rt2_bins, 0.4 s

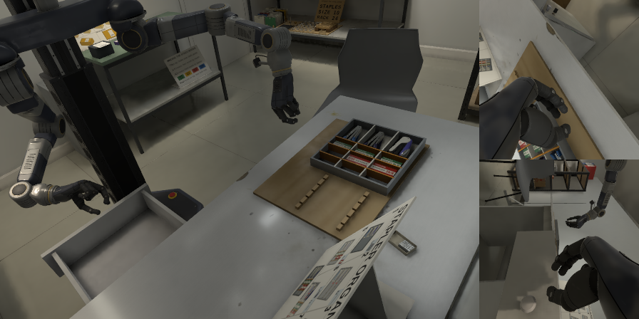R 286 -196 727, 84 18 -51, 2 93 37, 24, tips 15 27 124, 23 66 125, 7 66 126, -10 40 66, -22 39 59. L 624 380 855, 31 40 -86, -14 92 38, 16, tips 15 -32 124, 23 -62 126, 6 -62 126, -10 -40 66, -22 -39 59. Base. Camera 1182 -320 1397, -62 49 -61, 71 69 -16

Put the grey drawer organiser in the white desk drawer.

0 154 188 169 100 137 118 216 129 133 127 128 125 128 128 125 127 128 128 128 128 128 128 128 128 128 128 128 128 213 128 128 128 128 128 128 128 128 128 128 128 128 128 128 128 128 128 128
